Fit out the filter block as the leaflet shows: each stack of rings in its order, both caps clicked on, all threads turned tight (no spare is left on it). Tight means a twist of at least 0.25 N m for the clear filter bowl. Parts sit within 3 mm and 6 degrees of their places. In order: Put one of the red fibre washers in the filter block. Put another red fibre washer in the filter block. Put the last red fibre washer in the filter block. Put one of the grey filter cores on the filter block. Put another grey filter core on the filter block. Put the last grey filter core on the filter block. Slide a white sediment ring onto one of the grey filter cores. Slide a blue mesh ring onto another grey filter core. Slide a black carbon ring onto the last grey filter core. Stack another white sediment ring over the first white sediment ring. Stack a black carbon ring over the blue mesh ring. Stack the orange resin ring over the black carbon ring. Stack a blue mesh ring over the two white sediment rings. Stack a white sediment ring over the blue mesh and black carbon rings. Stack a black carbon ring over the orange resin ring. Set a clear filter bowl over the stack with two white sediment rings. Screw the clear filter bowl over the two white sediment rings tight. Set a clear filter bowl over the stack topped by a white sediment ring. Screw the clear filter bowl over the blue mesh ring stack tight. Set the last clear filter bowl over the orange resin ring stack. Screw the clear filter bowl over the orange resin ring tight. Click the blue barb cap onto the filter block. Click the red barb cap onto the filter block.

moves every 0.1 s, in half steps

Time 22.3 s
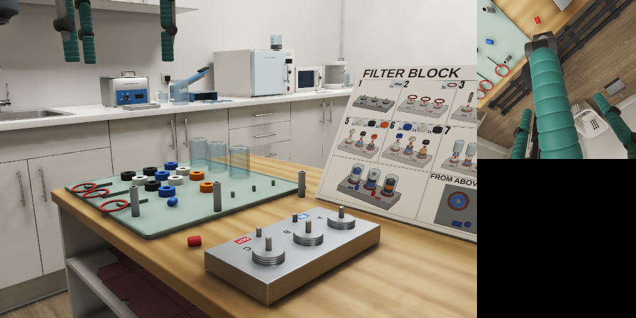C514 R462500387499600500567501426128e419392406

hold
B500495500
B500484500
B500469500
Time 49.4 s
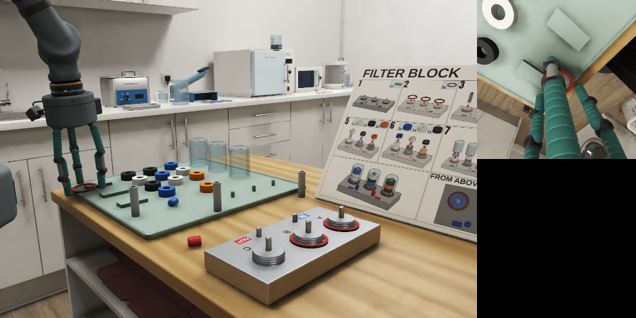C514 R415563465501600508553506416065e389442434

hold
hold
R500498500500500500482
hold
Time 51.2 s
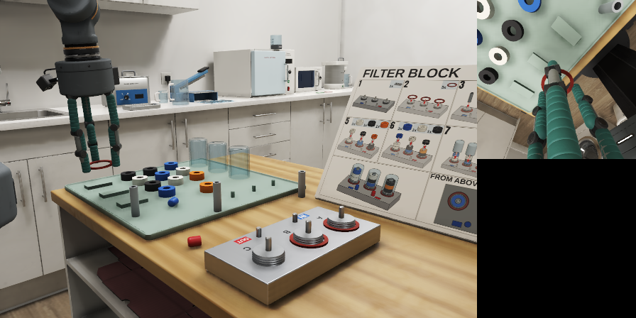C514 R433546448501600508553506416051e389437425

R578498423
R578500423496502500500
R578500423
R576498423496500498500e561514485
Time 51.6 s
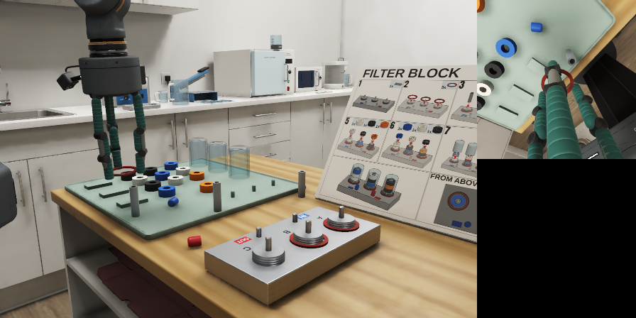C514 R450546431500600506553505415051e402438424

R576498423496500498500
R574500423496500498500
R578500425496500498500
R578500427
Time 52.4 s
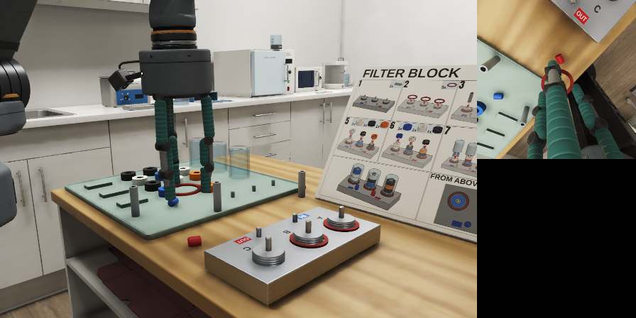C514 R483545399500600503553502415051e433446413

R576500427498500498500
R576500425
R576500425498502498500
R574502427e567536456
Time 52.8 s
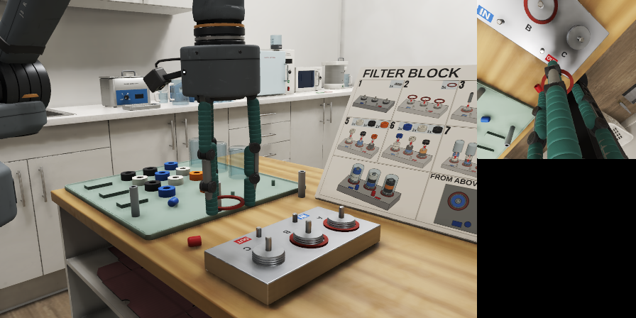C514 R500545383499600501553501415051e450451404

R567514436498500498500
R556530447
R533540469
R511540491
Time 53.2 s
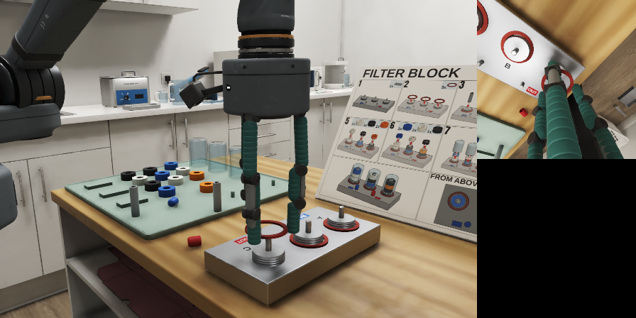C514 R512551371499600501553501415051e462459396

R500524502498500498500
hold
hold
hold
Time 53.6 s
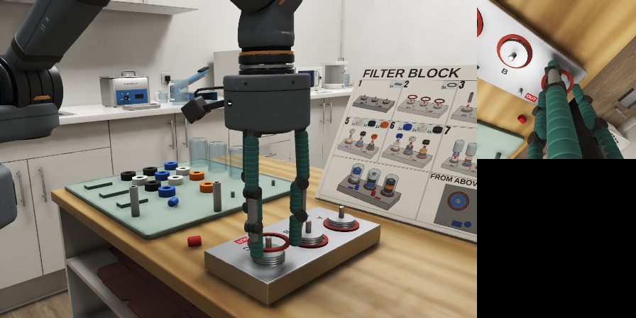C514 R512554371500600500553500415051e462461396

hold
R500504502
R500508502
R500510502
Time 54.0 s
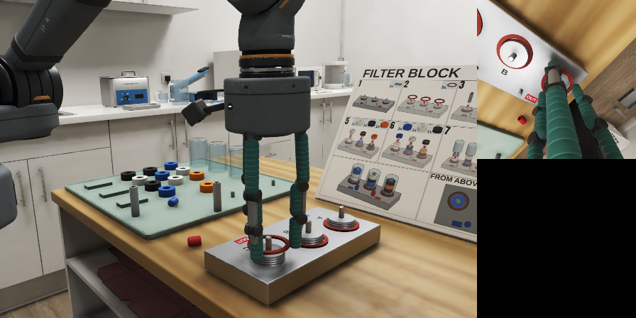C514 R512555372500600500553500415051e463461396

R500508500
R500508500
R500508500
R500510500
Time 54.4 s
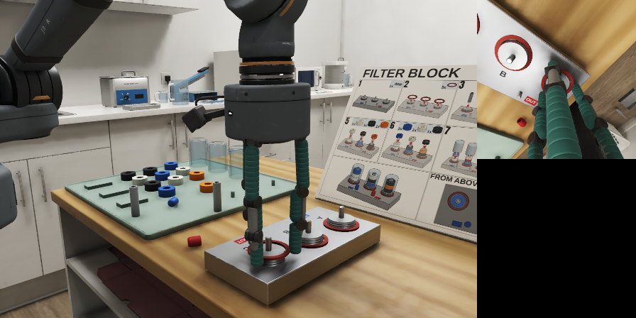C514 R512557372500600500553500415051e463462396

R500510500
R500508500
R500508500500500500511
hold
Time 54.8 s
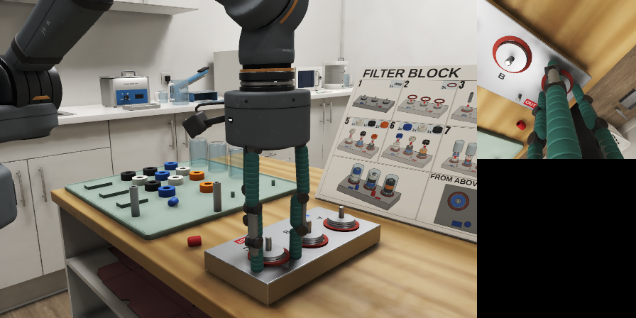C514 R512559371500600500553500415054e463463396

hold
hold
hold
hold
R497474506
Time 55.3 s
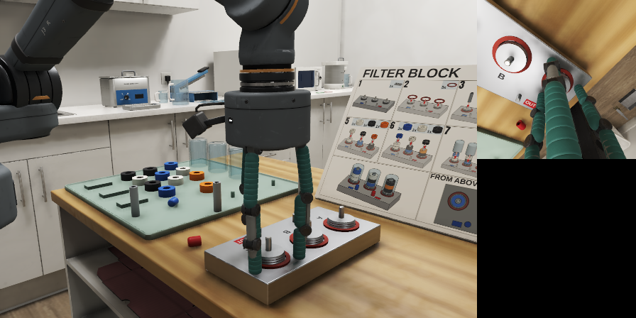C514 R512559371500600500553500415062e464463395

R494448519500500500490
R484446548500500498468
R475460578
R468470597
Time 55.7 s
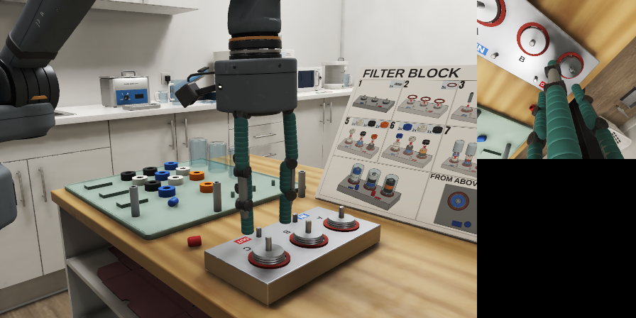C514 R509549381501600500553500415048e457456403

R467478601
R467482601
R468480601
R467480603e460490552
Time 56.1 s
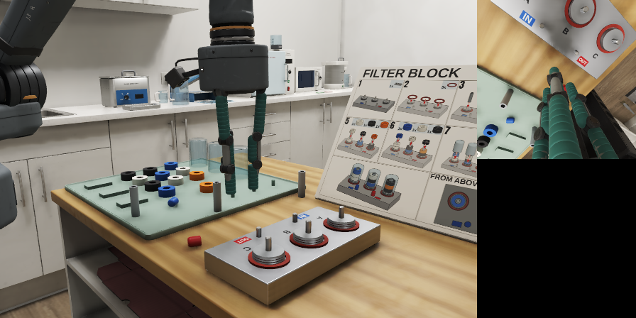C514 R502544404501600500553499415030e446451415

R467482601e460492550
R466484599e466494545
R470492593
R478514568
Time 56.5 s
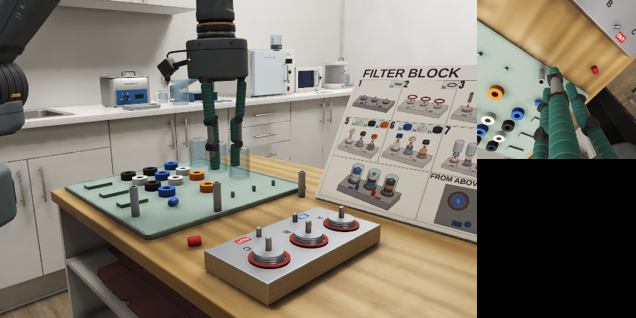C514 R494541425501600499553499415030e438449425

R487532541
R496526518
hold
hold
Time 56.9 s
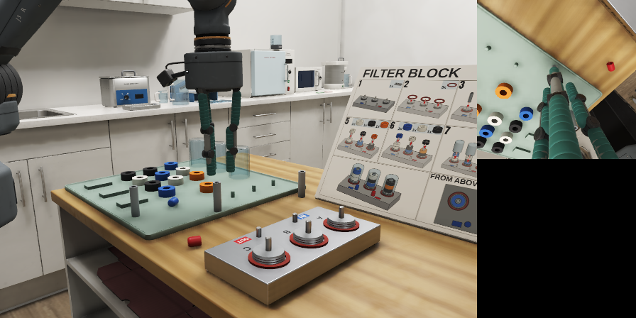C514 R493545431500600499553499415030e438450427

hold
R496518500
R494536501
R496540500
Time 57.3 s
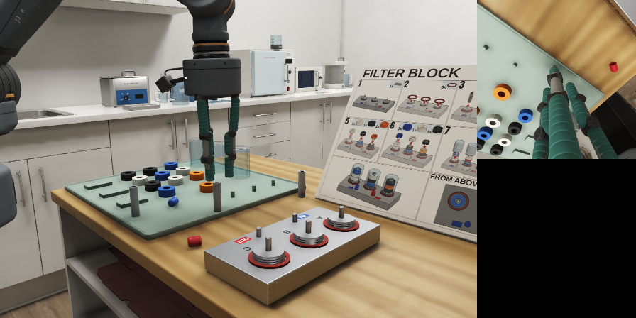C514 R492549431500600500553500415030e438451427

R500536500
R500534500
R500532500
R500520498
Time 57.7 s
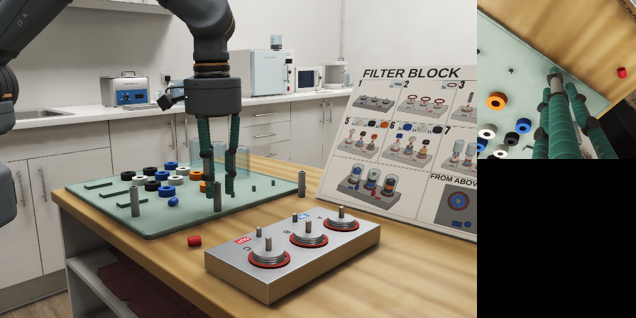C514 R492557431500600500553500415030e440454428

hold
hold
R500498502500500500480
R500500502
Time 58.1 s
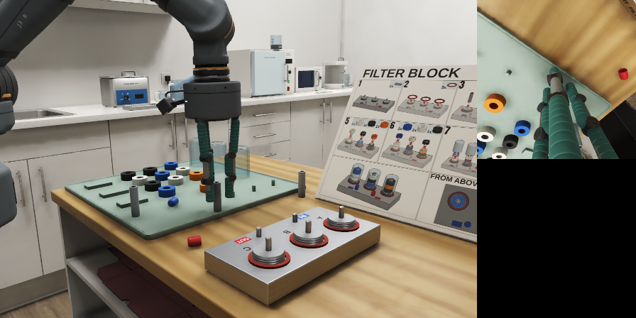C514 R492558431500600500553500415030e441455428

hold
hold
hold
hold
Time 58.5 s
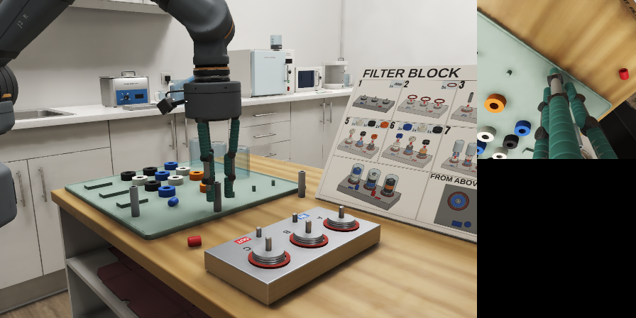C514 R492558431500600500553500415024e441455428

hold
hold
hold
hold
R500500500500500500496
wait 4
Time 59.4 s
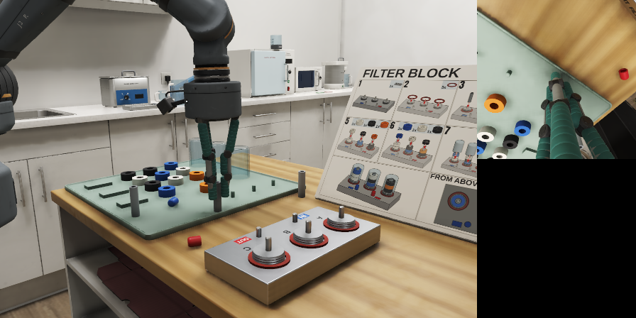C514 R492558431500600500553500415014e441455428

R504472498
R511444491
R538442473
R568456456
